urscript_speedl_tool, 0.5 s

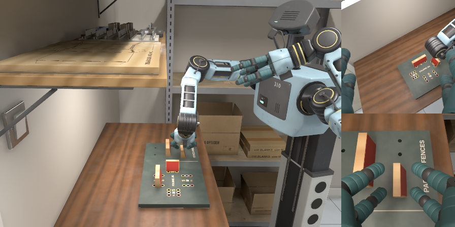R 64 548 1113, -2 72 69, 100 0 2, 32, tips 19 -24 130, 19 24 131, -19 24 131, -19 -23 131. L 205 177 789, -85 45 26, 41 26 88, 112, tips 19 66 131, 19 -66 131, -19 -66 131, -19 66 131. Base. Camera 635, 1 35 94, 100 -2 0

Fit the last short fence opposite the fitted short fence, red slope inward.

speedl(in_tool([-0.036, 0.002, 0.062, 0.00, 0.00, 0.00]), a=5) # right
rq_move(203) # right
set_thumb([0.000, 0.008, 0.000]) # right
set_index([0.000, -0.010, 0.000]) # right
set_middle([0.000, -0.010, 0.000]) # right
set_ring([0.000, 0.008, 0.000]) # right
speedl(in_tool([0.000, 0.000, 0.000, 0.00, 0.00, 0.00]), a=5) # left
rq_move(0) # left
set_thumb([0.000, 0.000, 0.000]) # left
set_index([0.000, 0.000, 0.000]) # left
set_middle([0.000, 0.000, 0.000]) # left
set_ring([0.000, 0.000, 0.000]) # left
set_base([0.000, 0.000, 0.000])
